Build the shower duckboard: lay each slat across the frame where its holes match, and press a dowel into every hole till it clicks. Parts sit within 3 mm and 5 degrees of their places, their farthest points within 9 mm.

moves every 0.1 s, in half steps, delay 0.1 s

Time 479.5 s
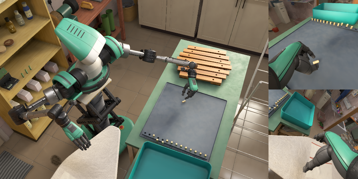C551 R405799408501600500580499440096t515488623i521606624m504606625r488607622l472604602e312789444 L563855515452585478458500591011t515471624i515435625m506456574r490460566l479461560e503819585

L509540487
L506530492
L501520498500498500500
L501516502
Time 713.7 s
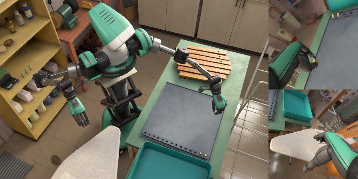C551 R411799448501600500558500419096t515488623i521606624m504606625r488607622l472604602e333789511 L612845489500600500460500592001t515465624i516442625m506456571r490460563l479461557e561808583

B464539563
B465538561
B467536558
B470532552
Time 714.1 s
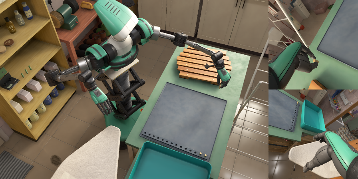C551 R438799467500600500572500430096t515488623i521606624m504606625r488607622l472604602e351789514 L629845543500600500445500583001t515465624i516442625m506456571r490460563l479461557e562808626

B475529545
B479524538
B484519530
B489513521
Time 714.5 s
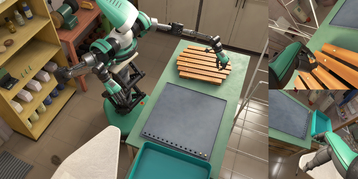C551 R454799481500600500579499439096t515488623i521606624m504606625r488607622l472604602e361789518 L635845579500600500435500576001t515465624i516442625m506456571r490460563l479461557e558809654

B495507511
hold
hold
hold
